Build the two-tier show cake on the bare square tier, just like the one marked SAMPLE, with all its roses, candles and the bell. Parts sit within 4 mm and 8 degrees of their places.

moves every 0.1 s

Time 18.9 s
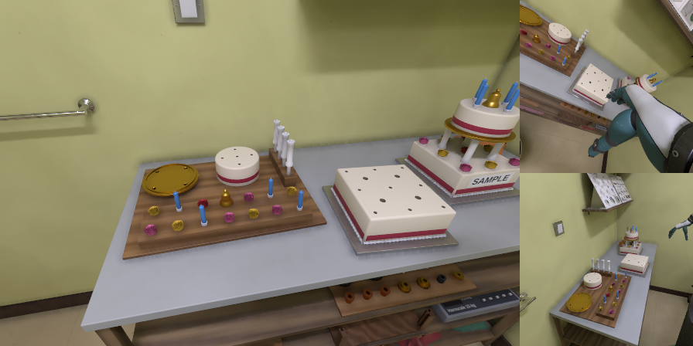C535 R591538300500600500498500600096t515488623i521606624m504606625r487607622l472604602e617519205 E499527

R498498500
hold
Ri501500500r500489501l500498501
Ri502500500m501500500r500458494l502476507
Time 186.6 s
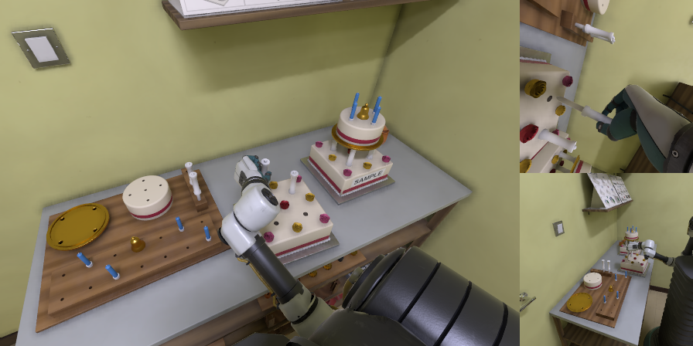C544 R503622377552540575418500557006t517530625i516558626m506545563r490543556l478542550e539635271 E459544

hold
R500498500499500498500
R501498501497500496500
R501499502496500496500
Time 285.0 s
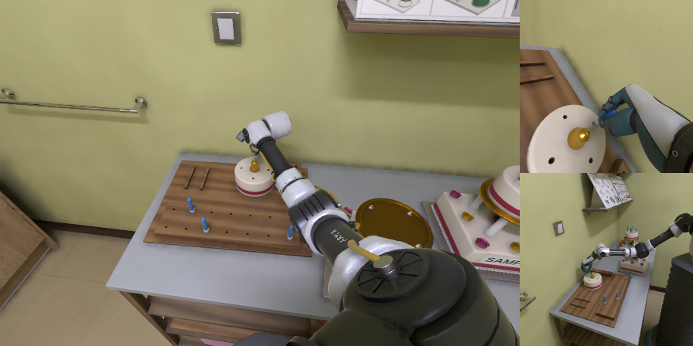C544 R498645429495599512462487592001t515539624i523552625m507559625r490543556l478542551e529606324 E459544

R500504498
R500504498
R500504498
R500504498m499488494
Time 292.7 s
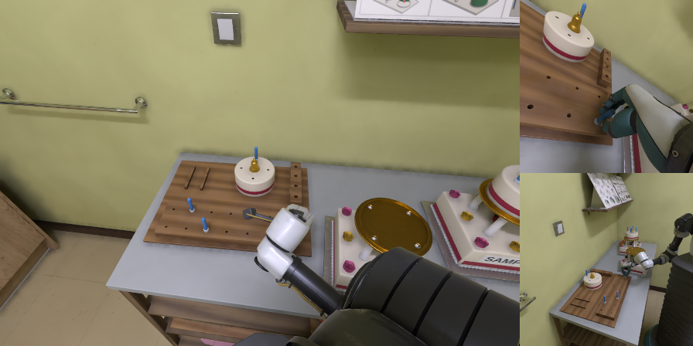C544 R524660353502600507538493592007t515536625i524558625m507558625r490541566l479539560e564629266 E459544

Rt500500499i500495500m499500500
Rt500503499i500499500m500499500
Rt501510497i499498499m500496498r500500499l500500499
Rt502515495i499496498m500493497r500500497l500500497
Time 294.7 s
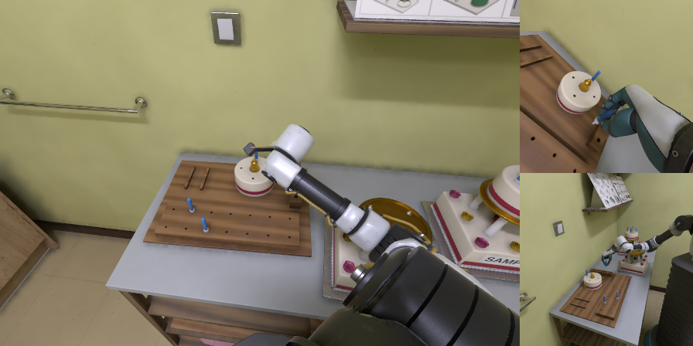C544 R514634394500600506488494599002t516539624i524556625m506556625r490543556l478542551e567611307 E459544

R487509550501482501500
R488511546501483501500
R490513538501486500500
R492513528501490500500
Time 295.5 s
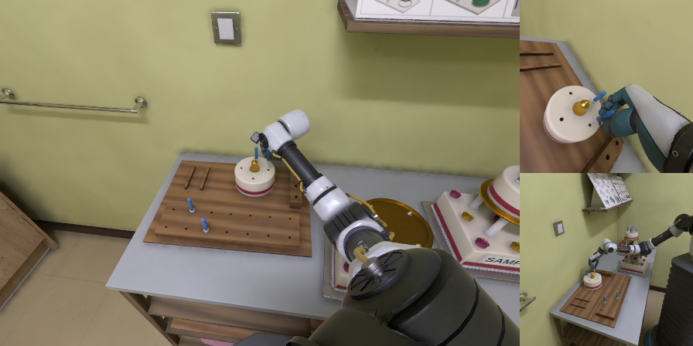C544 R509641417497600506461494592002t516539624i524556625m506556625r490543556l478542550e548609318 E459544

hold
hold
hold
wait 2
R500498497
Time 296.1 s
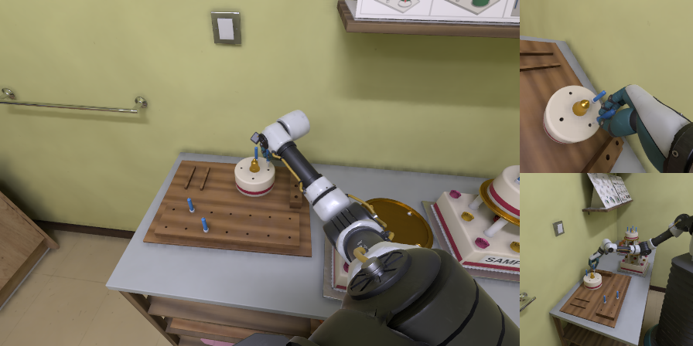C544 R509641417497600506461493592002t516539624i524556625m506556625r490543556l478542550e548609318 E459544

R500497497
hold
hold
hold
R501498498502500501500t500515494i498492496
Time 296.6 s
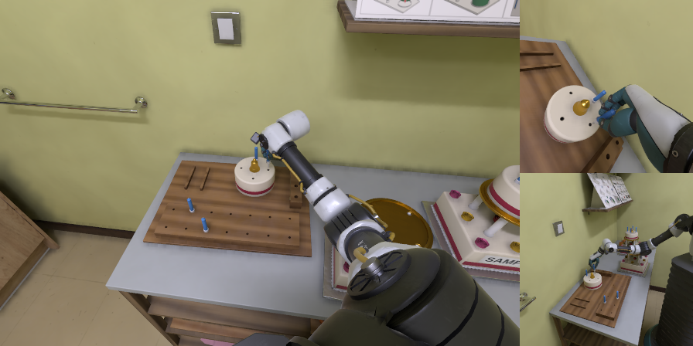C544 R509641417497600506461493592002t516539624i524556625m506556625r490543556l478542550e548609318 E459544

R502498496503500502500
R502500495503500502500
R501502496
R500504497
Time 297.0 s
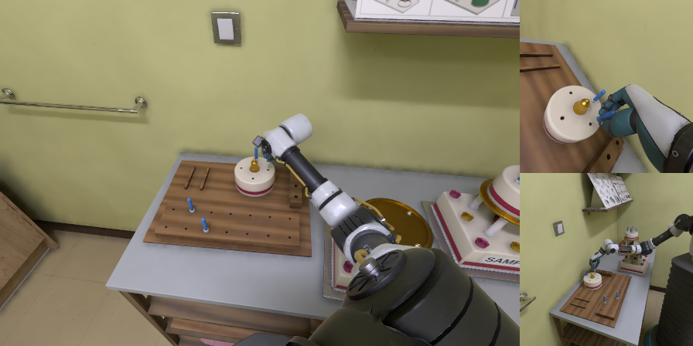C544 R509641416495599509461489592002t516539624i524555624m506556625r490543556l478542550e552610316 E459544

R499505498
R499505499
R499504499
R500503499
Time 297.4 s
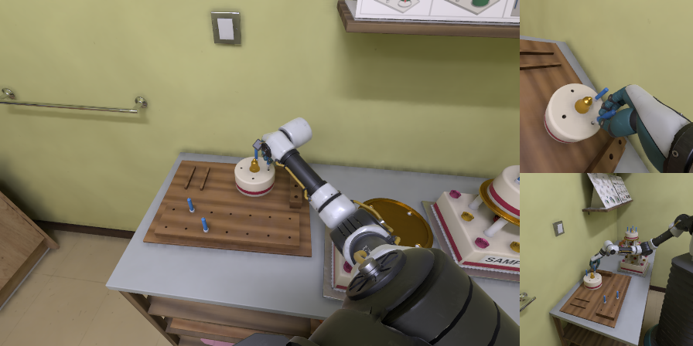C544 R509644416495599509461490592002t516539624i524555624m506556625r490543556l478542550e551611315 E459544

R500504498
R500504498
R500504499
R500504499
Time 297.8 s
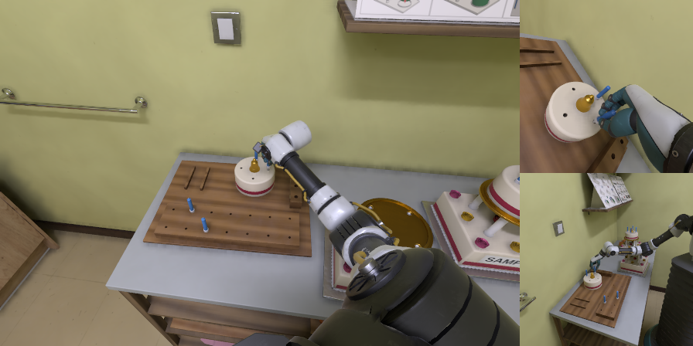C544 R509646416495599509461489592002t516539624i524555624m506556625r490543556l478542550e551612315 E459544

R499505499
R499505498
R499504498
R500503498
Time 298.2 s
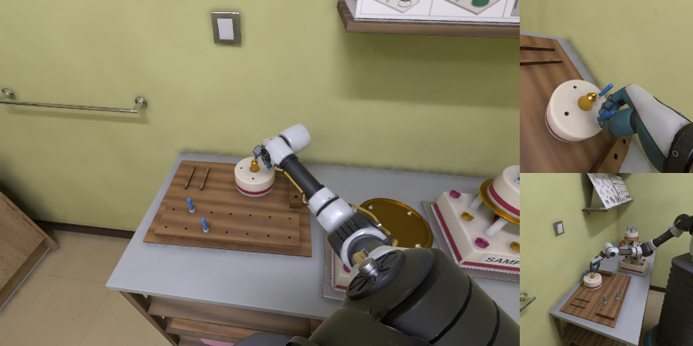C544 R509649416495599509461489592002t516539624i524555624m506556625r490543556l478542550e550612314 E459544

R500501499
hold
hold
Rt499514495i498493498
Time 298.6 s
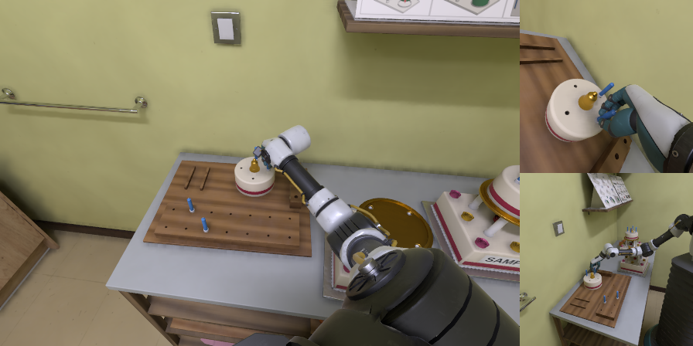C544 R509650416495599509461489592002t516539624i524555624m506556625r490543556l478542550e550612314 E459544

Rt500507498i499497499m500496498
Rt500499500i500500499m500501500
Rt500498500i500502500m500502500
Rt500496500i500504500m500504500
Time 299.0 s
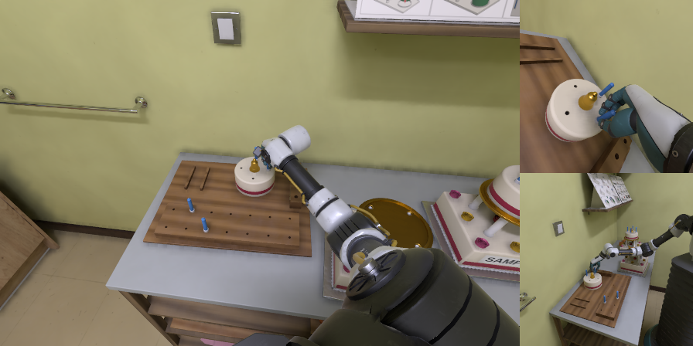C544 R509650416495599509461489592004t515537624i524556624m506557625r490543556l478542550e550612314 E459544

Rt500490500i501510501m500510500r500498502l500499502
Ri500511500m500511500r500499504l500499503
Ri499506500m501506500r500497505l501498506
Ri499501500r500499506l501499504
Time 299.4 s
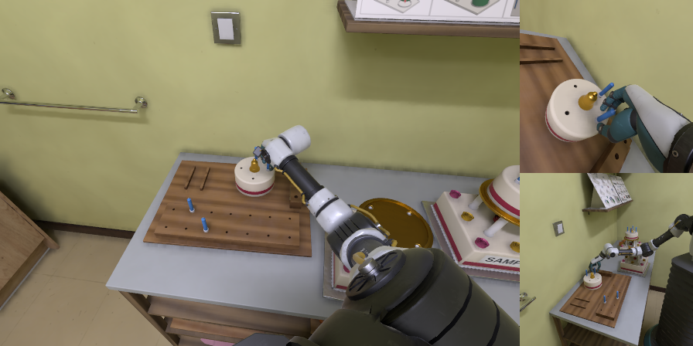C544 R509650416495599509461489592025t515528624i524567625m506567625r490541559l478540554e550612314 E459544

R500492498r500500504l500500502
R500483498t500499500i500500501r500500504l500500502
R499469499m500501500r500500502
R498457499r500500502
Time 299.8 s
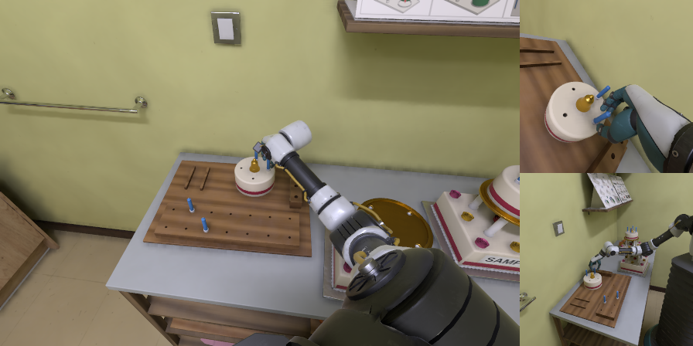C544 R509644416495599509461489592025t515527624i524567626m507567625r490540565l478540557e551611315 E459544

R490450497500499500500l500500502
R478452494500496500500r500500501
R464462491500493500500
R453476488499491499500l501499501
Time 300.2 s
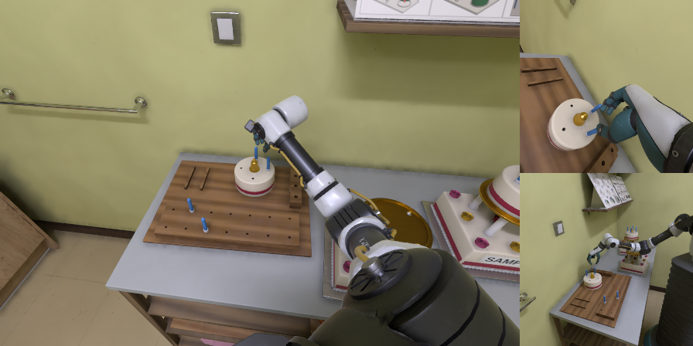C544 R501626414495599510457489590026t515527624i524567626m507568625r490540566l478540559e547608320 E459544

R447488484499489499500
R446497480499488499500
R448505476500488500500
R451509474500489500500
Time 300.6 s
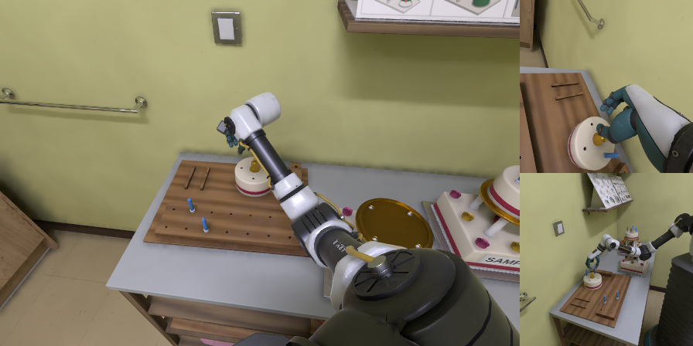C544 R480625407494600507443491582026t515527624i524567626m507568625r490540566l479539560e530611318 E459544

R453512471500489500500
R455515469499489499500
R457519466499489499500
R459521465499490499500
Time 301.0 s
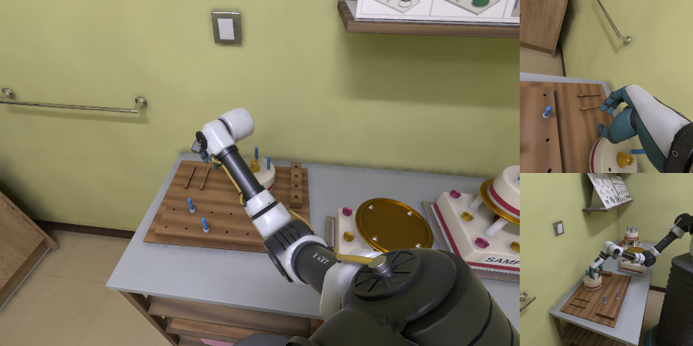C544 R462632395494600506431492572026t515527624i524567626m507568625r490540566l479539560e516616311 E459544

R463523464500490500500
R466525464500491500500
R473525469500492500500
R481524477500494500500
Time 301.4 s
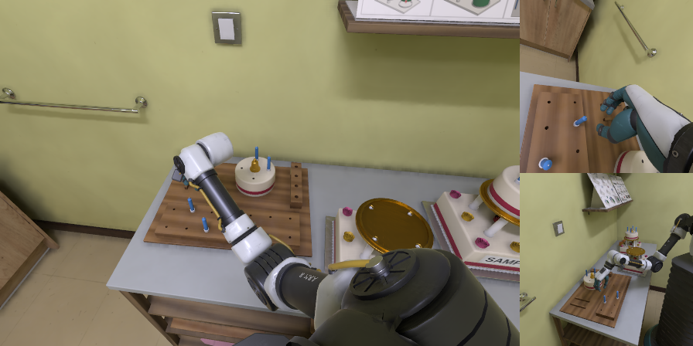C544 R449641383494600505423493564026t515527624i524567626m507568625r490540566l479539560e508621300 E459544

R490518486
R496508493
R499500497500500500500
hold
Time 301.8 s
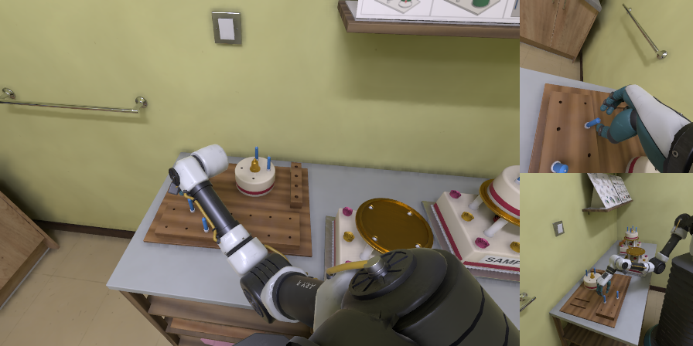C544 R445647378494600505421493560026t515527624i524567626m507568625r490540566l479539560e506623297 E459544

hold
R500500499
R499509498
R499520498
R500524497
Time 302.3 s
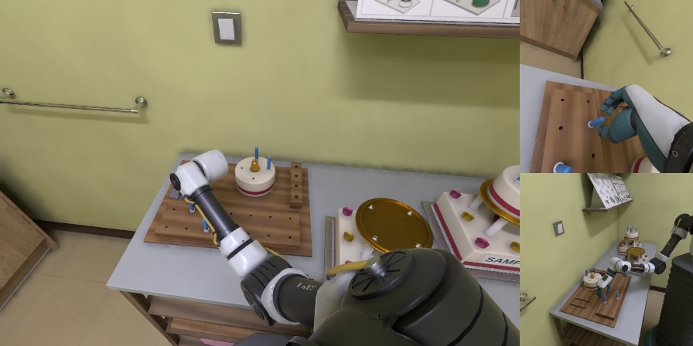C544 R445653378494600504421493560026t515527624i524567626m507568625r490540566l479539560e507623296 E459544

R500522498
R500517499
R500512499
R500506499
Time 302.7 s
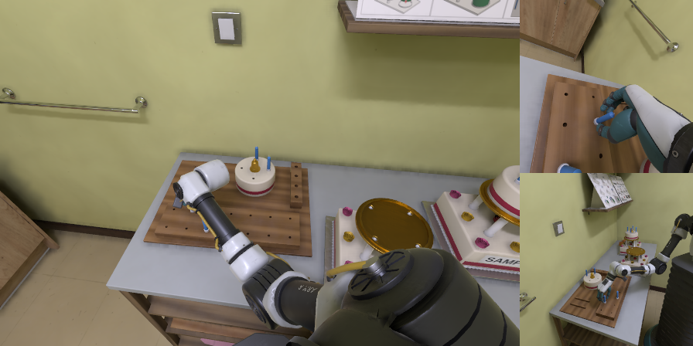C544 R445660378494600504421493560026t515527624i524567626m507568625r490540566l479539560e507624295 E459544

R500501498
hold
Rt500504500i500494499m500496500
hold
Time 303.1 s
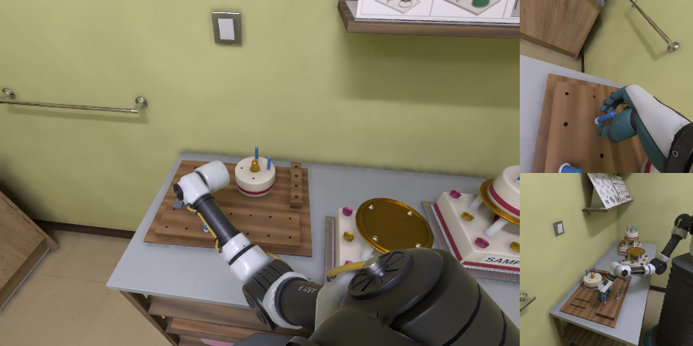C544 R445660378494600504421493560022t515528624i524564625m507566625r490540566l479539560e508624295 E459544

R500498499t500504500i500494500m500496500
Rt500504500i500496500m500495500
Ri500496500
Rt500504500i500495500m500495500
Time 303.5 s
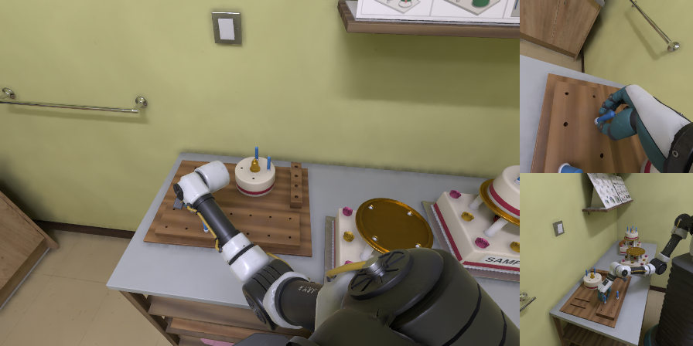C544 R445660378494600504421493560012t516533624i524558625m507560625r490540566l479539560e508624295 E459544

Rt499504500i500496500m500495500
Rt499504500i500495500m500495500
Rt500504500i500495500m500495500
Rt500501500m500499500
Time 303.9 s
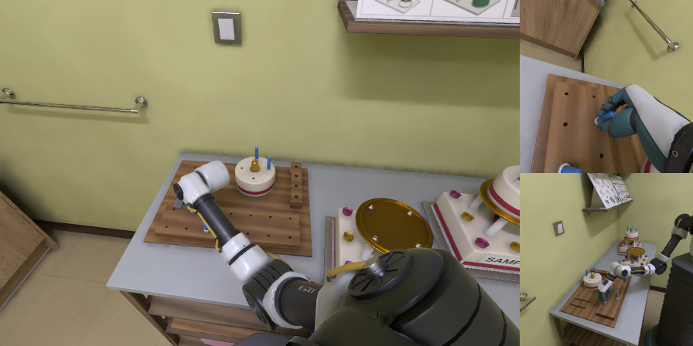C544 R445660378494600504421493560005t515535625i524553626m507557626r490540566l479539560e508624295 E459544

Rt501507498i499498499m499497498l500500499
Rt501514495i498496497m499494496r500500497l500500497
R500497499i498497498l501500497
R500489499i499495498m500493497r500500497
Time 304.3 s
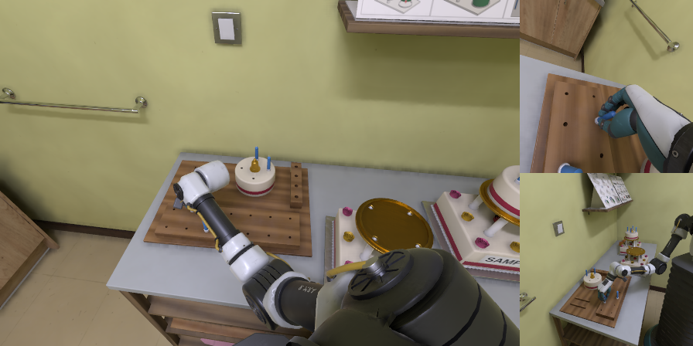C544 R445660378494600504421493560003t516537624i523553625m506557625r490540563l479539557e508624295 E459544

R500479499r500500497l501501497
R501467500t500511497
R504458503500501500500r500500497
R511454511500504500500r500500497l500500498
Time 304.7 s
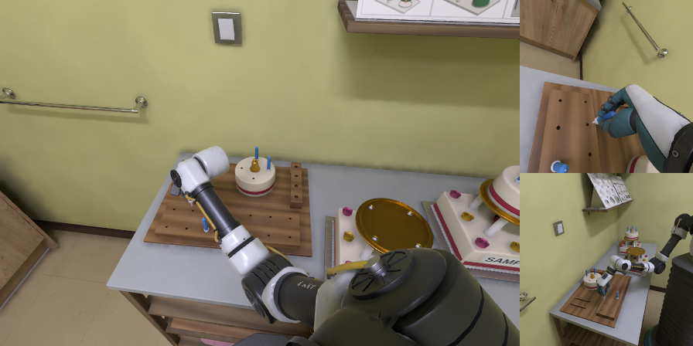C544 R446646379494600505421492561002t516537624i524553625m506557625r490540560l479540554e507623297 E459544

R519456519500508500500
R528466528500511500500r500501497l500500498
R534475534500513500500
R536486537499514500500
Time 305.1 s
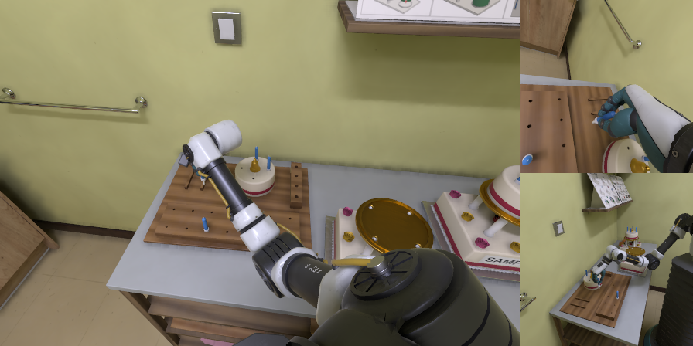C544 R458634392495600505432493573002t516537624i524553625m506557625r490541557l479540552e512619306 E459544

R537493538500514499500i499496499r500501499l500501499
R538499538500514499500
R537503537501514500500t499512496m499492497r499501499
R536508536501514500500r499501499l500501499
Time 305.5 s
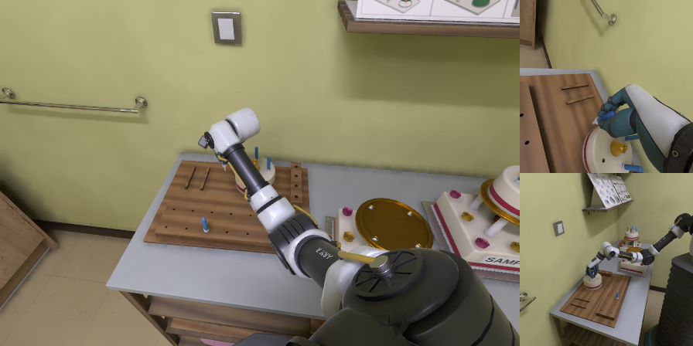C544 R472635406496600505446493584002t516537624i524553625m506557625r490542556l478541551e520614315 E459544

R535511535501514500500i498496498r499502499
R528512528501511500500t500513495i498495498m500491496
R520512520501508500500t500515494r500501500
R511506510t500516494i499494498m500490495
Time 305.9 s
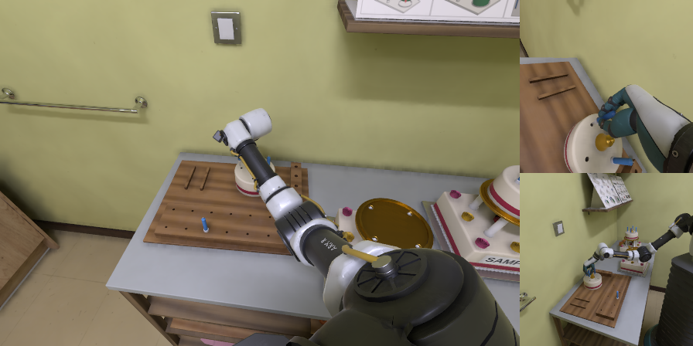C544 R484640419497600506461493592002t515538624i523552625m506557626r490543556l478542551e523610319 E459544

R504501502t500513495i499495498m499491496
Rt499510496i499497498m499492496
hold
R500498498500501500500i499497499
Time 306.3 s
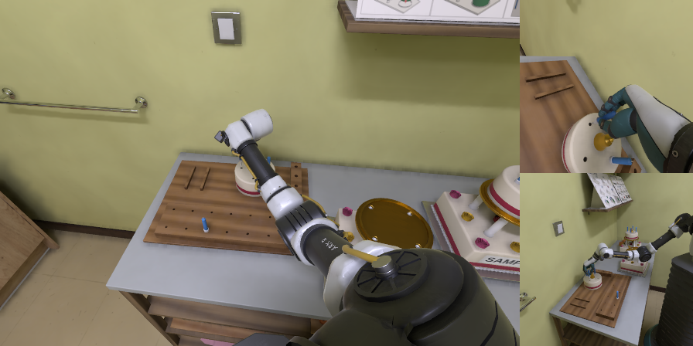C544 R485641419497600507461493592002t515537624i524552625m506556625r490543556l478542551e523610320 E459544

hold
hold
hold
R499499498501500499500
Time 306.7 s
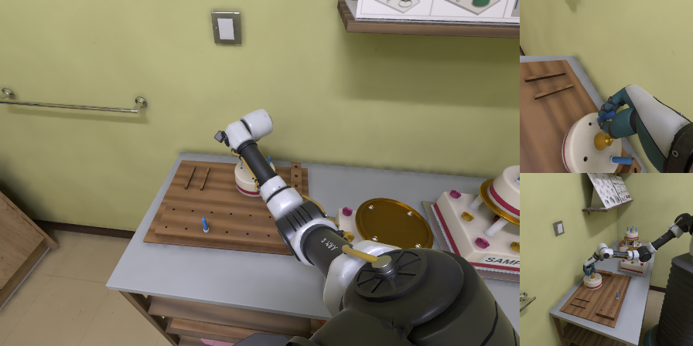C544 R485641419497600507462493592002t515537624i524552625m506556625r490543556l478542551e523610320 E459544

R498501498502500498500
R498503498
R499504498
R500504498501500500500
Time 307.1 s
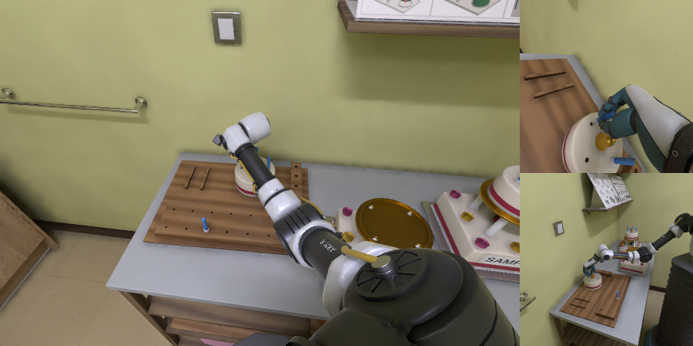C544 R484642419499600508462492592002t515537624i524552625m506556625r490543556l478542551e522610319 E459544

R501504498
R501504499
R500504499
R499504498
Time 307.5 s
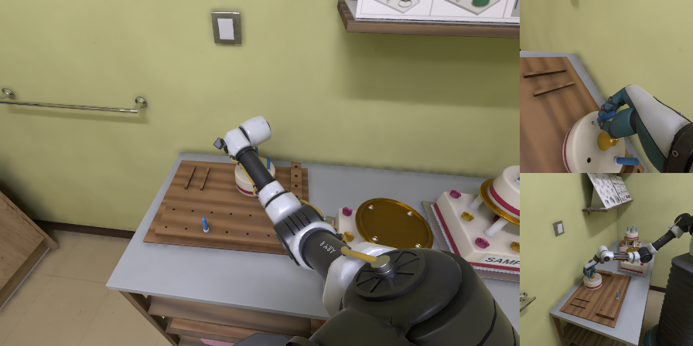C544 R484645419499600509462491592002t515537624i524552625m506556625r490543556l478542551e522611318 E459544

R500503498
R500504498
R500504499
R500505499t498510497
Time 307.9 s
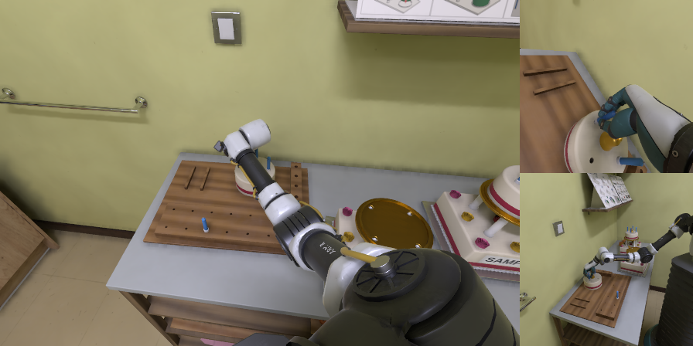C544 R484647419499600509462491592002t515537624i524552625m506556625r490543556l478542551e522611318 E459544

R500504499
R500504498
R500503498
hold
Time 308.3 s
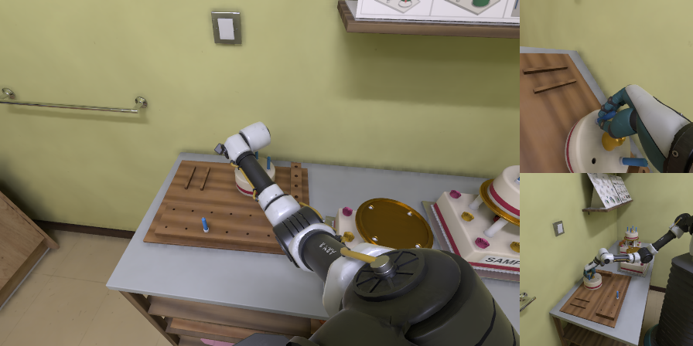C544 R484650419499600509462491592002t515537624i524552625m506556625r490543556l478542551e522612318 E459544

Rt499512496m500492496
Rt499513496
Rt499515494i499496498m500491495
Rt499513495m500492496
Rt500505498i499498499m500496498
Rt500499500i500501500m500501500
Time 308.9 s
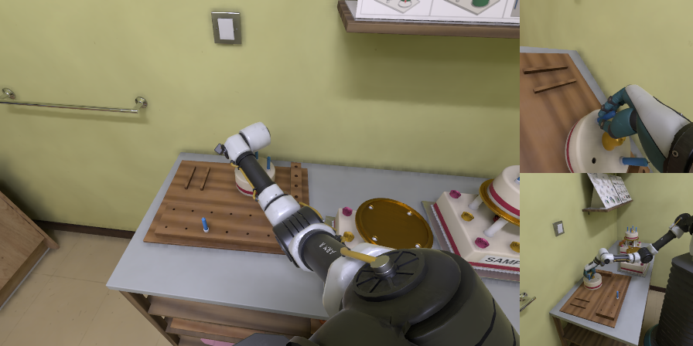C544 R484650419499600509462491592002t515537624i524552625m506556625r490543556l478542551e522612318 E459544

Rt500497500i500503500m500503500
Rt500495500i500505500m500505500
Rt500490500i501513500m500510500r500498503l500499503
Rt500492500i500514500r500499503
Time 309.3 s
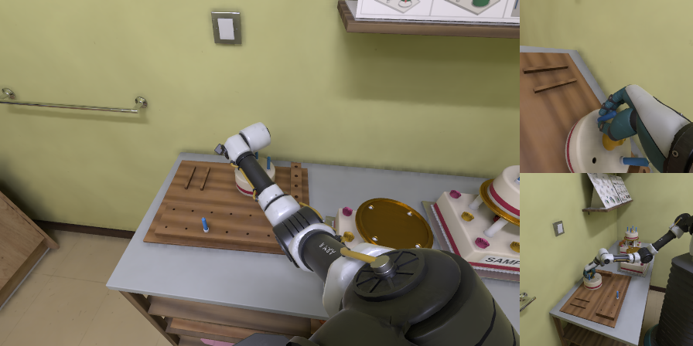C544 R484650419499600509462492592010t515533624i524556625m506560625r490543556l478542551e522612318 E459544

Rt500496500i500509500m500505500r500498507l501498506
Ri500503501m500501500r500500504l501499503
R500489498m500499500r500499503
R500479498t500499500m500501500r500500502l500500502
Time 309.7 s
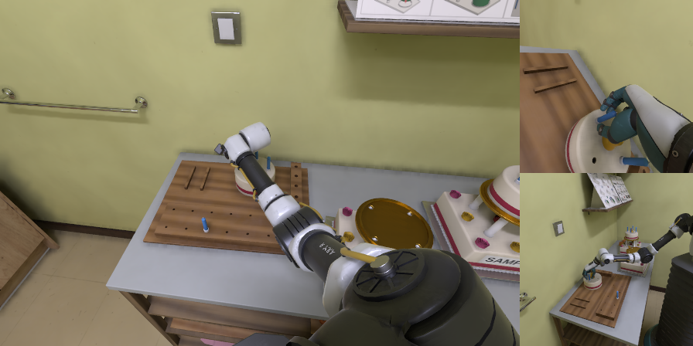C544 R484649419499600509462492592025t515527624i524567625m506567625r490541562l478540556e522612317 E459544

R499464499m500501500l500500503
R498453498500499500500r500500502l500500502
R491449490500496500500r500500502l500500502
R482452480499491500500i500501500l501500501
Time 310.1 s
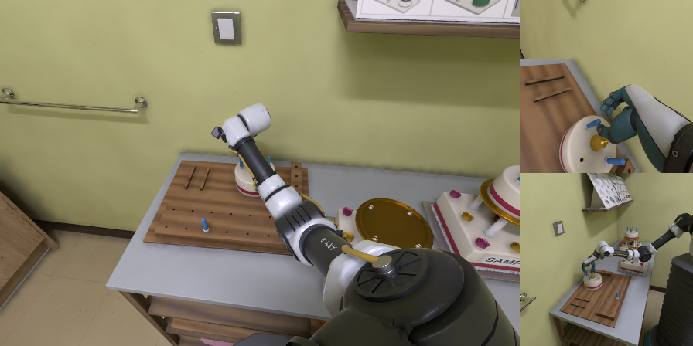C544 R483633418498600509460491591026t515526624i524567626m506568625r490541565l478539559e523609320 E459544

R472465468499486500500m500499500r500499501
R467479459499483500500r500499501
R467495452499481500500
R470504449499480500500
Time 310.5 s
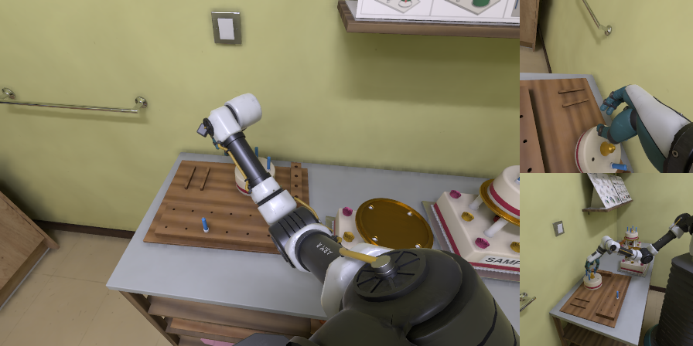C544 R471624403497600508441492580026t515526624i524568626m506567625r490540566l479539559e520612316 E459544

R475512448499480500500
R479516447499480500500
R484521446498480501500
R488524447498481501500
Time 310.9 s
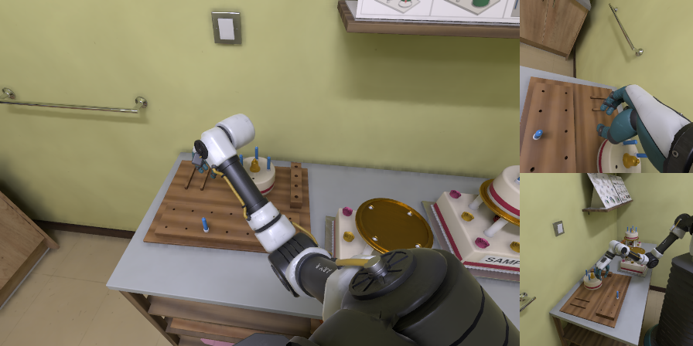C544 R462630382495600506421492561026t515526624i524568626m506567625r490540566l479539559e521621306 E459544

R492527449499482500500
R495529450499484500500
R498529460499487500500
R499527471499491501500
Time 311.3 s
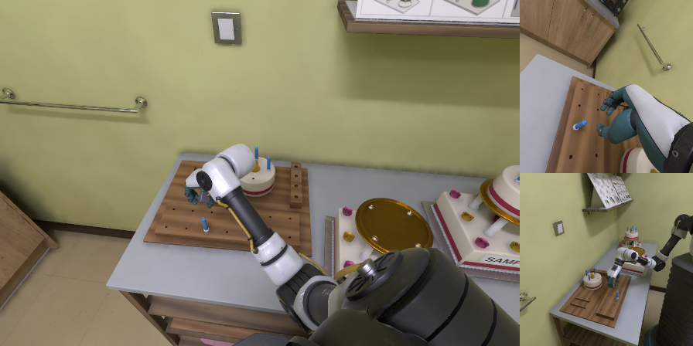C544 R460642363494600504409493542026t515526624i524568626m506567625r490540566l479539559e524629293 E459544

R499517485499495501500
R500507493
hold
hold
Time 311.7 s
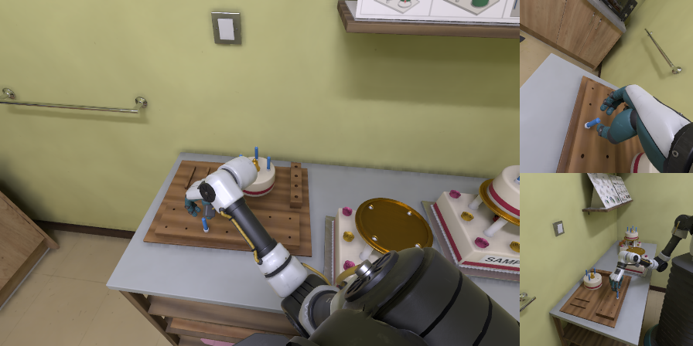C544 R460647359493600503408493538026t515526624i524568626m506567625r490540566l479539559e526630290 E459544

hold
R499503498
R499508497
R499515497
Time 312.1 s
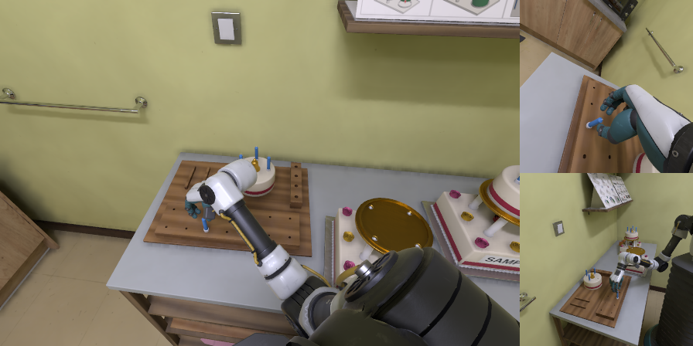C544 R459649359493600502408493538026t515526624i524568626m506567625r490540566l479539559e526630289 E459544

R500519498
R500520499
R500518499
R499514499
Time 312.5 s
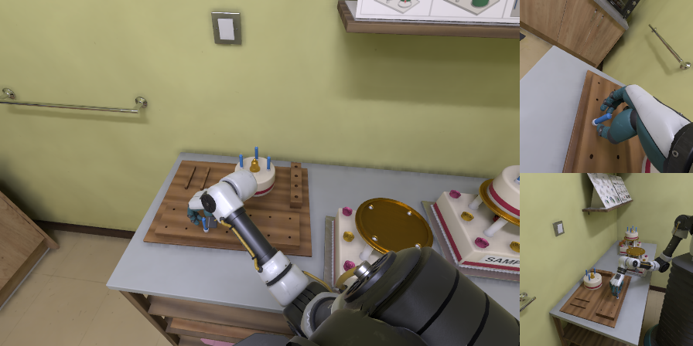C544 R459658359493600502408493538026t515526624i524568626m506567625r490540566l479539559e527631286 E459544

R499510499
R500505499
R500501499
hold
Rt500504501i500494500m500495500
